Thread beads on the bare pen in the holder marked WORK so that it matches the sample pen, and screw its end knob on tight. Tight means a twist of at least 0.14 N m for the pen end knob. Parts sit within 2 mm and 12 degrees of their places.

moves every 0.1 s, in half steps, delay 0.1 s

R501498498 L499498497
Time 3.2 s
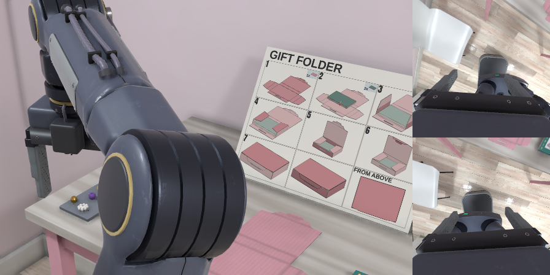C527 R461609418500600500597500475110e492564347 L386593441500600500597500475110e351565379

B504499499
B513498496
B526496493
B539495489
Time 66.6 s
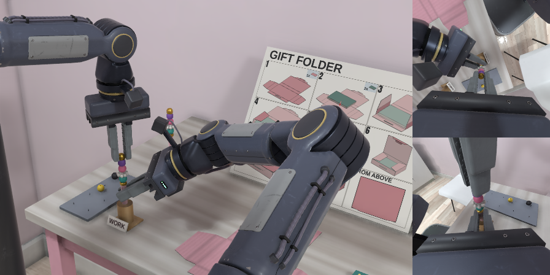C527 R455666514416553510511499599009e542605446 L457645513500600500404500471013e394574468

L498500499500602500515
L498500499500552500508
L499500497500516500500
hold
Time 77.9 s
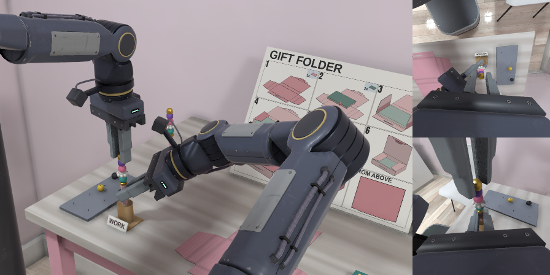C527 R455666514415553509511500599009e542605446 L457646513500600500432500573021e412566452

hold
L498498499500500500492
hold
L499498497502500501494
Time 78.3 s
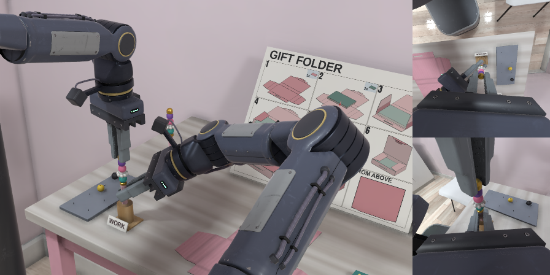C527 R455666514416553509511500599009e542605446 L457646513500600499432501574014e412566452

hold
hold
hold
hold
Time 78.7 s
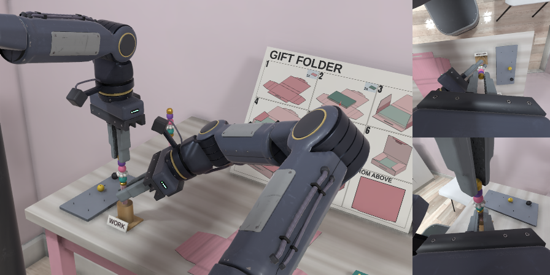C527 R455666514416553509511499599009e542605446 L457645513500600500432500574013e412566452

hold
L500498500500526500500
L500498500500574500500
L500498500500612500500
L500500500501626498500
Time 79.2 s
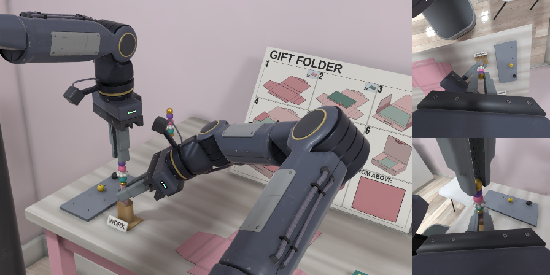C527 R455666514415553509511500599009e542605446 L457645514499600500450500587013e411566453

L501500498499626497500
L501500498500628500500
L501500498500628500500
L501500498500628500500
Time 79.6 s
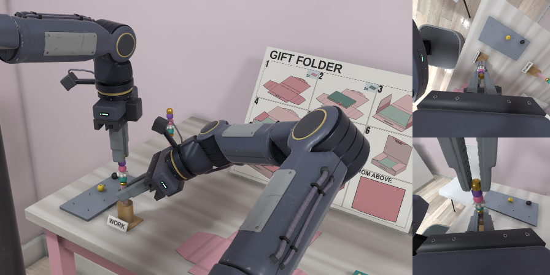C527 R455666514415552510511500599009e542605446 L457646514500600500536500593013e407567456

L499500497500628500500
L499498497500628500500
L499498497500628500492
L501498498500628500500
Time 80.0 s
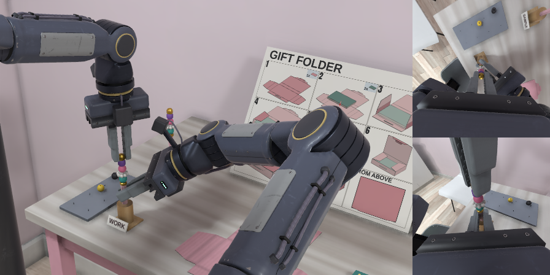C527 R455666514416553510511499599009e542605446 L457646514500600500595500530012e404568459

L501498498500626500500
L501498498500630500500
L499498497500630500500
L500498496500630500500
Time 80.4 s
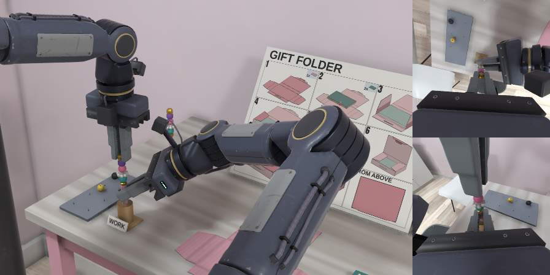C527 R455666514416553510511500599009e542605446 L457646514500600500583500444012e401570462

L500498496500628500500
L500498496500628500500
L499498497498628499500
L499498497498630499500
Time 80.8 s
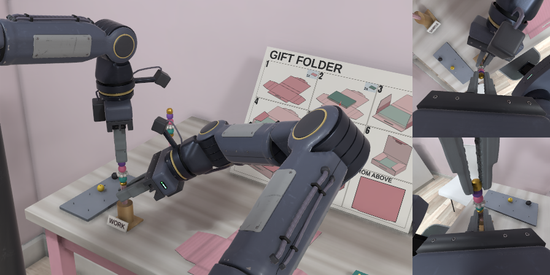C527 R455666514416553510511499599009e542605446 L457646514500600500508500400012e398571464

L499498497500630500500
L500498496500630500500
L500498496500630500500
L499500497500628500500
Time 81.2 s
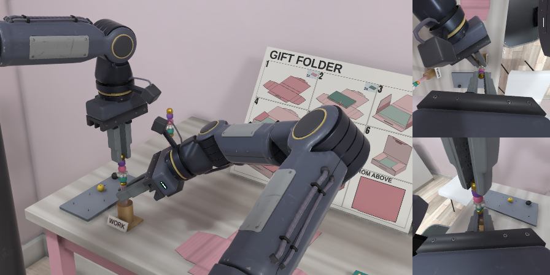C527 R455666514416553510512499599009e542605446 L457646513500600500426500433013e396573467

L498500499500628500500
L498500499500628500500
L498500499500602500500
L498500499501552498500
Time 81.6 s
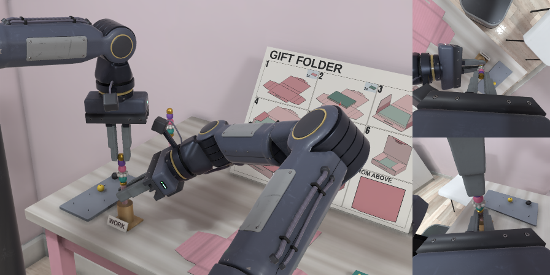C527 R455666514416553510512500599009e542605446 L457646513500600500401500516013e393575470

L499500497500516500500
hold
hold
L498498499500536500500
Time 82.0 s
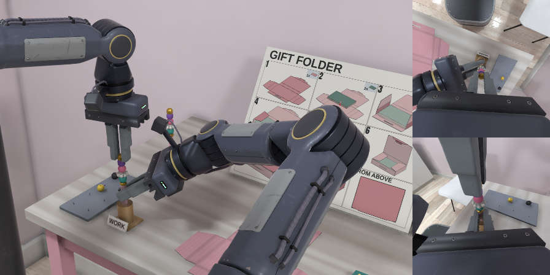C527 R455666514416553510511499599009e542605446 L457646513500600500408500538013e392576470

L498498499500568500500
L500500500500566500500
L501500498500546500500e493512514
L499500497500538500500e488516519
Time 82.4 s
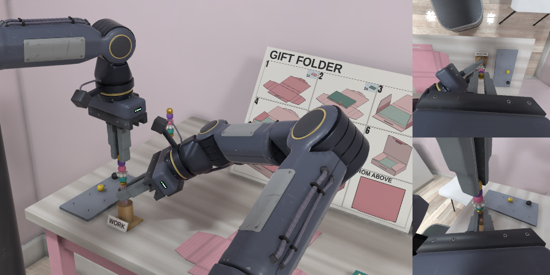C527 R455666514416553510511500599009e542605446 L457646514500600500426500567012e391577472

L499500497500538500500e474538543
L499500497498536499500e464562563
L501500498499522497500e472554551
hold
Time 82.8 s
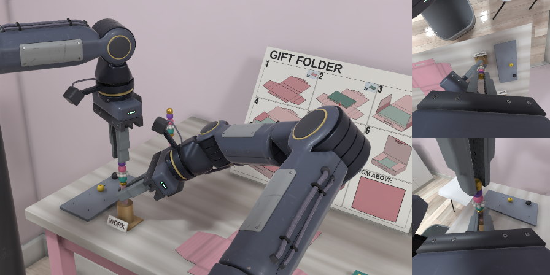C527 R455666514415552510512500599009e542605446 L457646513499600500445499583013e387583479

L501500498500502500500
hold
hold
hold
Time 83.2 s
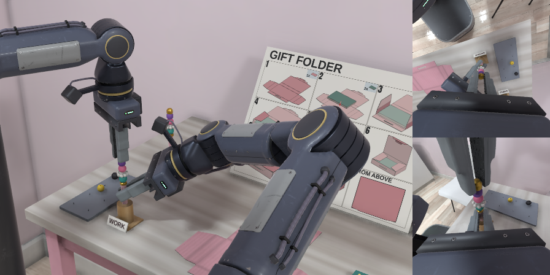C527 R455666514415552510511500599009e542605446 L457645514500600500448500585013e385587482

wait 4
L499500497500500500514
L499500497500500500508
hold
hold
hold
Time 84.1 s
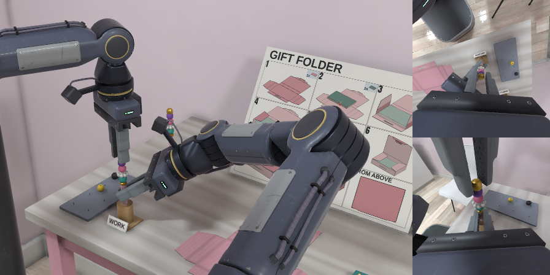C527 R455666514415553510511500599009e542605446 L457646514500600500448500585022e385587482

L501498498
L501498498500496500500
L501498498500458500500
L499498497500412500500
L499498497500382500500
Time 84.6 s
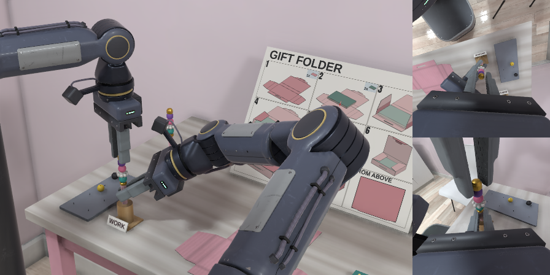C527 R455666514416553509511500599009e542605446 L457646514500600500440500580021e386586481

L501498498500376500500
L501498498500374500500
L501498498502376501500e512484486
L499498497502378501500
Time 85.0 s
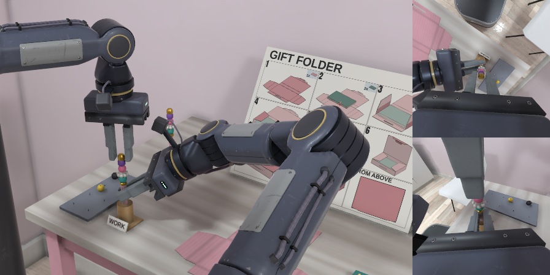C527 R455666514416553509511500599009e542605446 L457646514500600499400500507021e388581476

L501498498500376500500
L501498498500374500500
L501498498500374500500
L499500497500378500500
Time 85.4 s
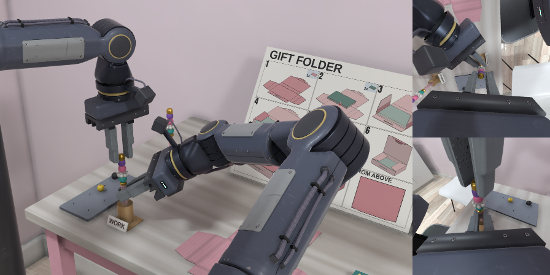C527 R455666514416553509511500599009e542605446 L457645514500600500431500427021e391578473

L499498497500376500500
L499498497500378500500
L501498498500384500500
L498500499500420500500
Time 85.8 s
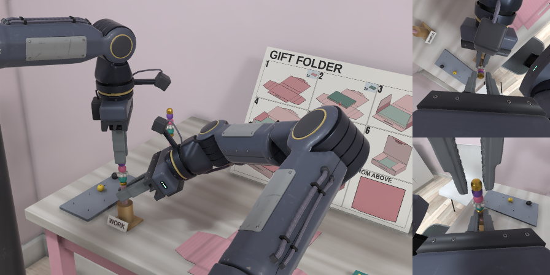C527 R455666514415553509511500599009e542605446 L457646513500600500511500401021e394574469

L498498499500466500500
hold
L501498498
hold
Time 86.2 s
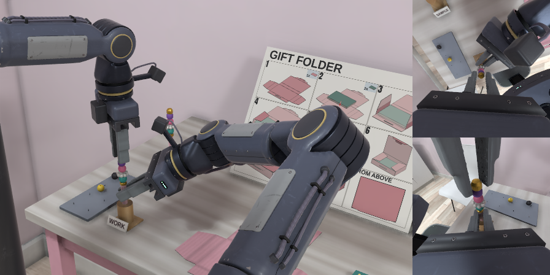C527 R455666514416553509511500599009e542605446 L457646514500600500545500411021e395573468

hold
hold
L502498496
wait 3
L498498499
L497498501500500500479
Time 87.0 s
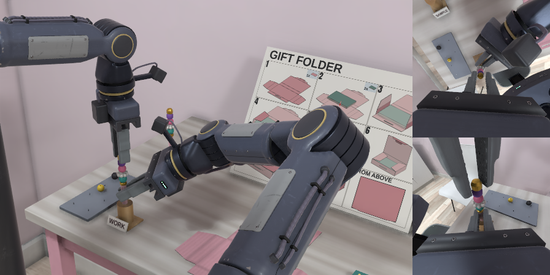C527 R455666514416553509511500599009e542605446 L457645513500600500545500411021e395574468

hold
hold
hold
hold
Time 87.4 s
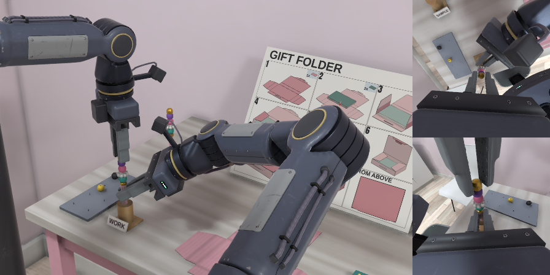C527 R455666514416553509511500599009e542605446 L457645514500600500545500411014e395574468

hold
L499500497500508500500
L499500497500550500500e492510512
L499500497500596500500
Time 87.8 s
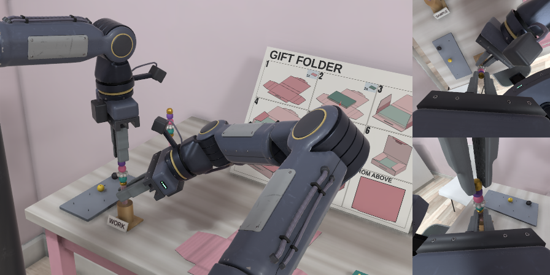C527 R455666514416553510511500599009e542605446 L457645514500600500541500409013e395574468

L500500500500622500500
L501500498500626500500
L501500498501630498500
L499500497501630498500
